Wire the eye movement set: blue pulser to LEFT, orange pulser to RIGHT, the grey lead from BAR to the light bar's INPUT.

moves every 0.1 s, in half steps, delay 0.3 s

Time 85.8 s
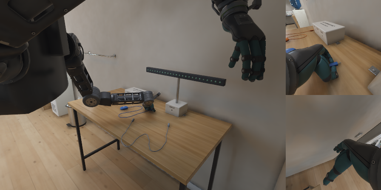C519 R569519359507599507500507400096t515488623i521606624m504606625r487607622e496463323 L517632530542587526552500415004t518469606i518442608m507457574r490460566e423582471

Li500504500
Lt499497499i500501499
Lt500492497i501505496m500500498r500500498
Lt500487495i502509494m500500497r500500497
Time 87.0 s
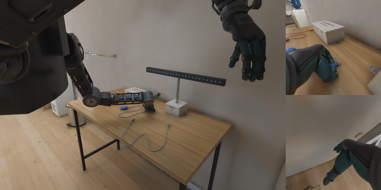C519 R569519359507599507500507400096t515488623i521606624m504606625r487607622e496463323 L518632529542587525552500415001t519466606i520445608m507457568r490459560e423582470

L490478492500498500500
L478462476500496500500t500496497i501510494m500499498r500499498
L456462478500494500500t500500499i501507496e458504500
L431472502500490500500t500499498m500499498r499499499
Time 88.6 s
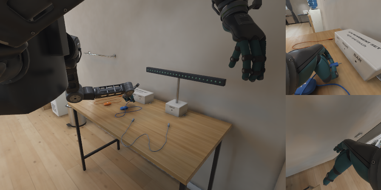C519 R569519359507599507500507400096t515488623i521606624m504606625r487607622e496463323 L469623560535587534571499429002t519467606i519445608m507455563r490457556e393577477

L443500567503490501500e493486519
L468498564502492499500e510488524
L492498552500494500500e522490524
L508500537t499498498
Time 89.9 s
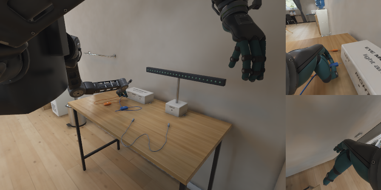C519 R569519359507599507500507400096t515488623i521606624m504606625r487607622e496463323 L457623581531587537577500436002t518467606i519445608m507455563r490457556e395572485

L510502513
L508500509
L507500508
L507500508
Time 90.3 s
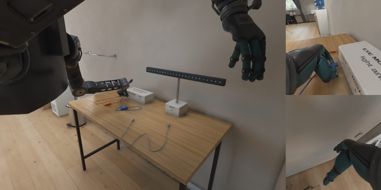C519 R569519359507599507500507400096t515488623i521606624m504606625r487607622e496463323 L458624585531587537577500436002t518467606i519445608m507455563r490457556e398571487

L506500506
Lt500498498i501507496
Lt501497497i502508495
Lt501495497i502509494
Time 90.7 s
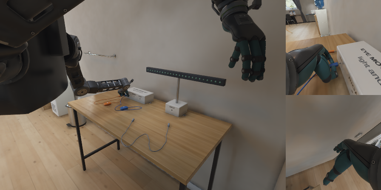C519 R569519359507599507500507400096t515488623i521606624m504606625r487607622e496463323 L459624586531588537577500436002t518467606i519445608m507455563r490457556e400571488

Lt500494497i502510494
L505496504t501488494i503516489m500500501r500500501
L509494506500498500500t502482489i505521484
L512492509500494500500t502481488i505522482
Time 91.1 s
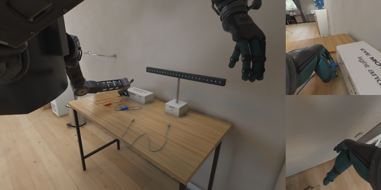C519 R569519359507599507500507400096t515488623i521606624m504606625r487607622e496463323 L460624586531587537577500436001t518466606i519445608m507455563r490457556e400571488

L516492511502494499500t503479487i506524481
L514494512502494499500m500500499r500500499
L514492512
L517490516499498498500
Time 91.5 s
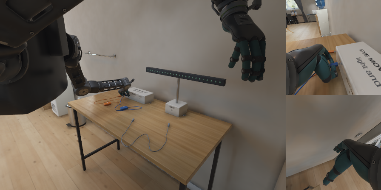C519 R569519359507599507500507400096t515488623i521606624m504606625r487607622e496463323 L461623587530588538579500438001t517465606i519444608m507455563r490457557e402571489

L519488519
L521488520502500499500
L518490517
L517492516
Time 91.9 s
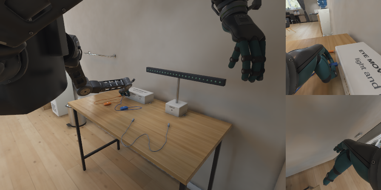C519 R569519358507600507500507400096t515488623i521606624m504606625r487607622e496463323 L461623588529588538580499440000t517465606i518444609m507455563r490457556e405570490

L516492518t504479486i506525481
L516492518
hold
hold
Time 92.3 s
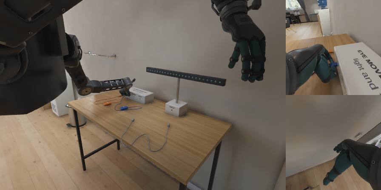C519 R569519358507600507500507400096t515488623i521606624m504606625r487607622e496463323 L462623588529588538580500440000t516465605i518444609m507455563r490457556e406570490

hold
L509496511
L503498505
L500500500
L498502497
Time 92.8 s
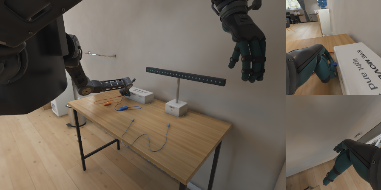C519 R569519358507600507500507400096t515488623i521606624m504606625r487607622e496463323 L462623589529588539580500440000t515464605i518444609m507455563r490457556e405570490

L498502497
hold
hold
Lt503481488i505523483
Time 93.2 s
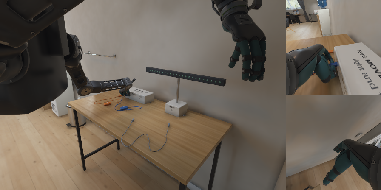C519 R569519359507599507500507400096t515488623i521606624m504606625r487607622e496463323 L462623588530587539580500440000t516465606i518444609m507455563r490457556e404571489

Lt503484490i504519487
L500504500t501494497i501507496
L503504501t500501500i500499500
Lt500503500i500497500
Lt500506500i500495500
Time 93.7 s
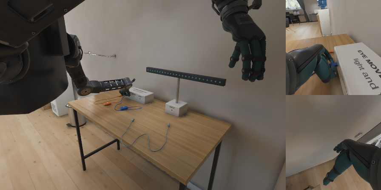C519 R569519359507599507500507400096t515488623i521606624m504606625r487607622e496463323 L462623588529587539580500440000t516465606i519444610m507455563r490457556e404571489

Lt500511501i499488498m500501505r500502504
Lt501508502m500501506r500503506
Lt501502501i499494499m500500506r500502508
L497494499t501498500i499500500m500500506
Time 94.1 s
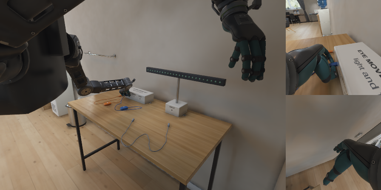C519 R569519359507599507500507400096t515488623i521606624m504606625r487607622e496463323 L462624588529587539580500440007t516469606i518440609m507455563r490457556e405571489

L493474492i500502500m500500505r500500504e478496502
L483458492502504499500m500501504
L452466513506514494500
L421488536508526490500r500500501
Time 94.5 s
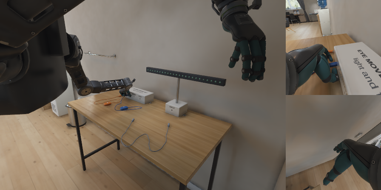C519 R569519359507599507500507400096t515488623i521606624m504606625r487607622e496463323 L462623588529587539580500440014t517473607i517432608m507456571r490459564e403571489

L406506553510530489500
L411514558512530488500m500500501e430472496
L435524547510526489500
L456530531509520492500
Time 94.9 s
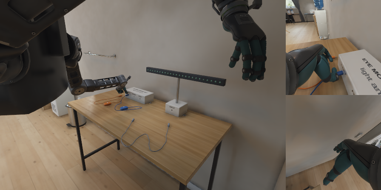C519 R569519359507599507500507400096t515488623i521606624m504606625r487607622e496463323 L450618592538584538572499430013t517473607i517433608m507457574r490460566e388568487

L476522515
L490510503502504499500
hold
hold
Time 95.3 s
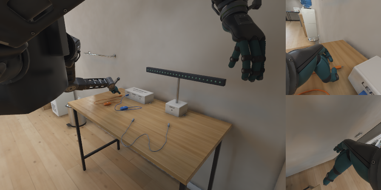C519 R569519359507599507500507400096t515488623i521606624m504606625r487607622e496463323 L438623601550579536559500419013t517473607i517433608m507457574r490460566e381565487

L520514514494498509500
L534526526487498517500
L533530527487498517500
L515534514489498513500
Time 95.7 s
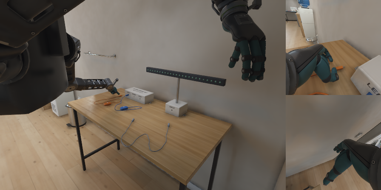C519 R569519359507599507500507400096t515488623i521606624m504606625r487607622e496463323 L438624601550579535558500419013t517473607i517433608m507457574r490460566e383564489

L501532502494500509500
L500520500
hold
hold
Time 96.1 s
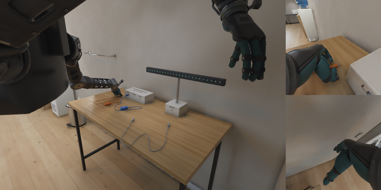C519 R569519359507599507500507400096t515488623i521606624m504606625r487607622e496463323 L443631605540587529559499419013t517473607i517433608m507457574r490460566e394563496

hold
Lt500495500i500505500
hold
hold
Li501505500
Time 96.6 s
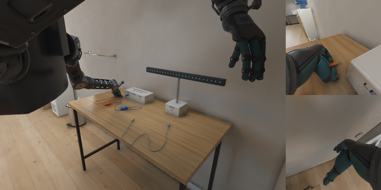C519 R569519359507599507500507400096t515488623i521606624m504606625r487607622e496463323 L443632605540587528559500419013t517473606i518433608m507457574r490460566e395563496

Li501505500
Lt500499500
Lt499497500i500505500
Lt500496500i500502500
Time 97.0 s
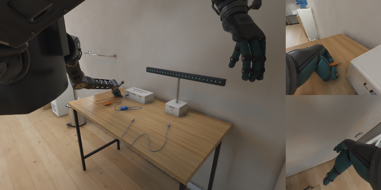C519 R569519359507599507500507400096t515488623i521606624m504606625r487607622e496463323 L443632605540587528559500419005t518468606i518440608m507457574r490460566e395563496

Lt500499499i500501499
Lt500494496i501506496m500500498r500500498
Lt501490494i502510494m500500497r500500497
Lm500500497
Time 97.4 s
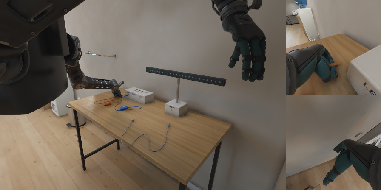C519 R569519359507599507500507400096t515488623i521606624m504606625r487607622e496463323 L443632605540587528559500419002t518466607i518443608m507457574r490460566e394563496

Lt500495498i501506497m500500497r500500497
Lt500497499i501504498m500500497r500500497
Lm500500497
Lm500500497r500500497
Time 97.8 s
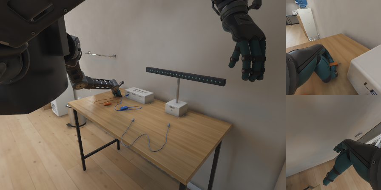C519 R569519359507599507500507400096t515488623i521606624m504606625r487607622e496463323 L443632605539587528559500419000t518465605i519443607m507457571r490459563e395563496

Lt501495498i501506497m500500497
Lt500497499i500505498m500500497r500499497
L502494499m500500497
L498482497m500500497r500499498
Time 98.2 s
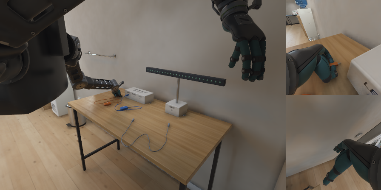C519 R569519359507599507500507400096t515488623i521606624m504606625r487607622e496463323 L443632605539587528559500419001t518465605i519443607m507457568r490459560e394563496

L488462488500496500500m500499498r500499498e462492495
L481446476500494500500t500495498i501506497e445492487
L477440455500492500500t500494498i501507497m500499499r500499499e436496471
L483444438500492500500t501492497i502508496e438504460
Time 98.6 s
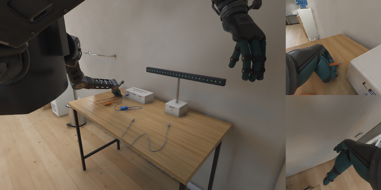C519 R569519359507599507500507400096t515488623i521606624m504606625r487607622e496463323 L442630604539587528559500419001t518466606i518443607m507456564r490458557e391562495

L512460427500490500500t501491496i502509495e461514463
L543478425500490500500t501490495i502510494e492522472
L566490427500490500500t502489494i502512493e516524481
L575498431500490500500t501487493i502513492e529526487
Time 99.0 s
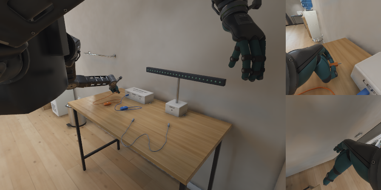C519 R569519359507599507500507400096t515488623i521606624m504606625r487607622e496463323 L438618594537587531564500423001t518465606i519443608m507455563r490457556e379563488

L576502433500490500500e538528489
L576506433498490501500t501489495i502511494e543528490
L573518435497490499500t501494498i501508496e545526489
L566530446499490498500t501495498i501506496e549524489
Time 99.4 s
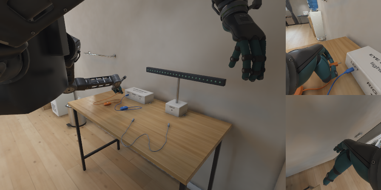C519 R569519359507599507500507400096t515488623i521606624m504606625r487607622e496463323 L452616579535587534570500428001t518465606i519444608m507455563r490457555e384569484

L553534475500492500500e552518497
L541532506500494500500e551510507
L530518522
L521504523
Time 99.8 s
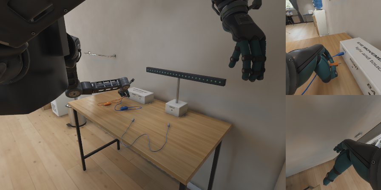C519 R569519359507599507500507400096t515488623i521606624m504606625r487607622e496463323 L466620566533587536575500434001t518465606i519444608m507455563r490457555e394574483

L510500513
hold
L500500500
hold
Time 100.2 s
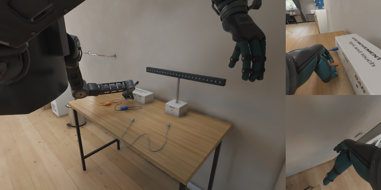C519 R569519359507599507500507400096t515488623i521606624m504606625r487607622e496463323 L472623570532587537576500435001t518465606i519443608m507455563r490457555e401574485

hold
L499500503
L496502505
L497500507
L497500507
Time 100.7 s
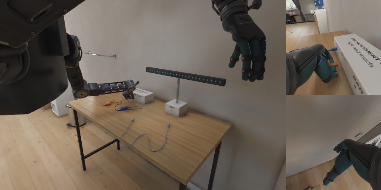C519 R569519359507599507500507400096t515488623i521606624m504606625r487607622e496463323 L472623570532587537576500435001t518465606i519443608m507455563r490457555e401574485

hold
hold
L500500500
hold
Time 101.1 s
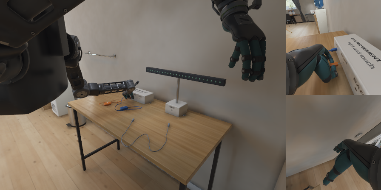C519 R569519359507599507500507400096t515488623i521606624m504606625r487607622e496463323 L472624572532587537576500435001t518465606i519443608m507455563r490457555e401573485

hold
L502500503
L505502504
L506500506
L507500508
L507500508
L507500508
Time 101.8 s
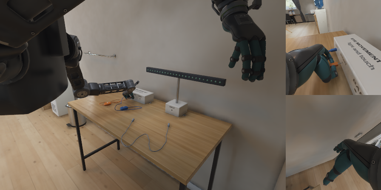C519 R569519359507599507500507400096t515488623i521606624m504606625r487607622e496463323 L472624572532587537576500435001t518465606i519443608m507455563r490457555e402573486

hold
Li501507497
Lt501493497i501508495
Lt502491497i502510495
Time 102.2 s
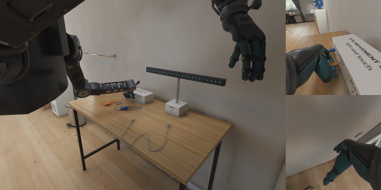C519 R569519359507599507500507400096t515488623i521606624m504606625r487607622e496463323 L473624574532587537576500435001t518465606i519443608m507455563r490457555e403573486

L504500502t502488494i502512492
L508498505500498500500t503481489i503518487m500500501r500500501
L513494506500494500500t503478486i502522483
L515494510500494500500t504478486i503522483
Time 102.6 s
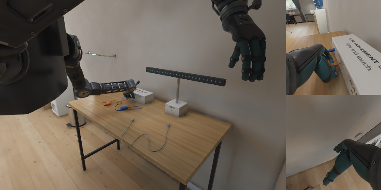C519 R569519359507599507500507400096t515488623i521606624m504606625r487607622e496463323 L473624574532587537576500435001t518465606i520443608m507455563r490457555e403573486

L514494512500494500500i504523483m500500499
L513494511500494500500t505478486r500500499
L515492514
L518492517502498499500
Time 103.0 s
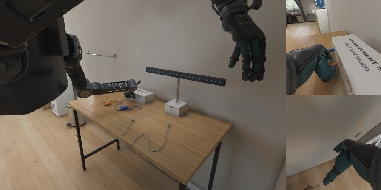C519 R569519359507599507500507400096t515488623i521606624m504606625r487607622e496463323 L475624574530587538578500438000t517464606i519443608m507455564r490457556e407573487

L519490519
L519490519
L515492517t504478486
L515494517
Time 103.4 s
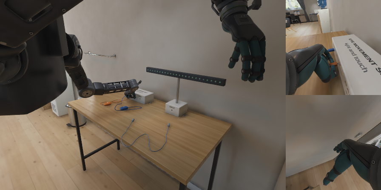C519 R569519358507600507500507400096t515488623i521606624m504606625r487607622e496463323 L475624575529588539580500440000t516464605i519443608m507455562r490457555e410573487

L516494518
L513496518
hold
hold
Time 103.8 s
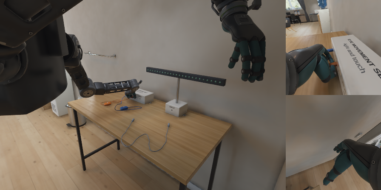C519 R569519358507600507500507400096t515488623i521606624m504606625r487607622e496463323 L476623576529588539580500440000t515464605i518443608m507455562r490457555e410573488

L508496509
L502498503
L499500498
L498502497
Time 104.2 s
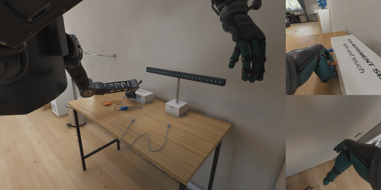C519 R569519358507600507500507400096t515488623i521606624m504606625r487607622e496463323 L476624576529587539580500440000t514464605i518443608m507455562r490457555e410573487

L498502497
Lt504481489i504520486m500499500r500499500
Lt503486492i503516490m500499499r500499499
Lt503490495i502512493
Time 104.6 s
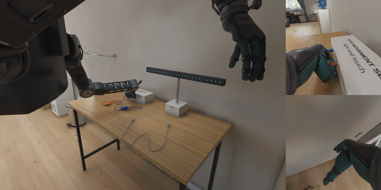C519 R569519359507599507500507400096t515488623i521606624m504606625r487607622e496463323 L476623576529587539580500440000t515464605i519443609m507455562r490457555e409573487

Lt502491495i502510494
Lt501497498i501504498
L501502502t500501500i500499500m500500501r500500501
Lt499503501i499497500
Lt499505501i499495500
L500502500t500509500i498490499m500501505r500502504
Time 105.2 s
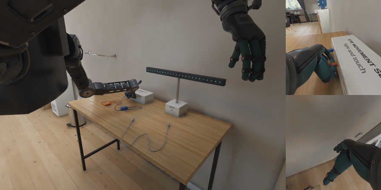C519 R569519359507599507500507400096t515488623i521606624m504606625r487607622e496463323 L476624576529587539580500440001t516465605i519443609m507454562r490456555e409573487

Lt501508502m500502507r500503506
Lt502503500i499495499m500502507r500502505
L500496500i500500499m499501507r500501506
L494476494i500501500r500501505e485494507
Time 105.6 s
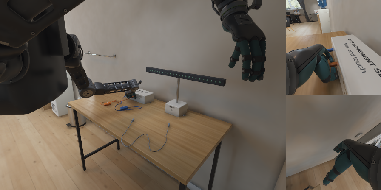C519 R569519359507599507500507400096t515488623i521606624m504606625r487607622e496463323 L476624576529587539580500440014t516473606i517433608m507456566r490458559e409573487

L490456483
L489462451502500499500m500500502
L494482417503498498500r500500501
L500498395503498498500e462524457
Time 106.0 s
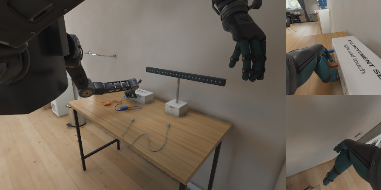C519 R569519359507599507500507400096t515488623i521606624m504606625r487607622e496463323 L475619574529587539580500440013t517473606i517433608m506457573r490460565e406572487

L506502394503500498500e470520458
L506504398503500498500e476520456
L508504397503498498500e480518456
L507506395503498498500e483518457
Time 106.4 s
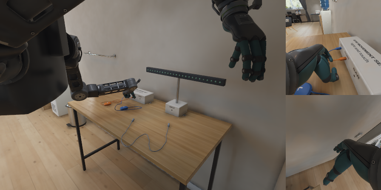C519 R569519359507599507500507400096t515488623i521606624m504606625r487607622e496463323 L474617554531586542580500441013t517473606i517433608m506457574r490460566e398577479

L507504395502500496500e485516455
L507504395502500496500e486516457
L507504395503498498500e491514459
L506506398503498498500e496518439
